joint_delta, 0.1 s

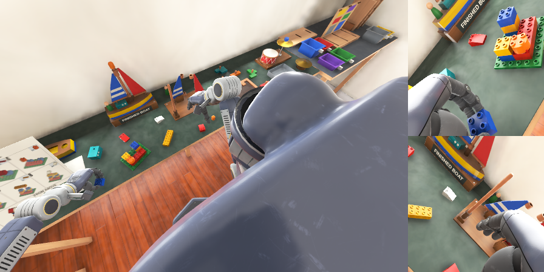R joints 86 11 -52 123 27 -95 -21, 379 -338 203, 0 0 -100, 100 0 0, 96, tips 15 -12 123, 21 106 124, 4 106 125, -13 107 122, -28 104 102. L joints 51 65 -113 79 69 -25 -3, 526 162 54, 3 -2 -100, -76 65 -3, 25, tips 15 -27 124, 23 -67 125, 5 -67 125, -9 -40 59, -21 -40 54. Torso joints 632. Base. Camera 79 -48 726, 34 -37 -87, -73 -68 0

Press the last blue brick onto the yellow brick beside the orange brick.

L509472516583343444643485t504463484i498521493m500518493r500499498l500500499 B500500500
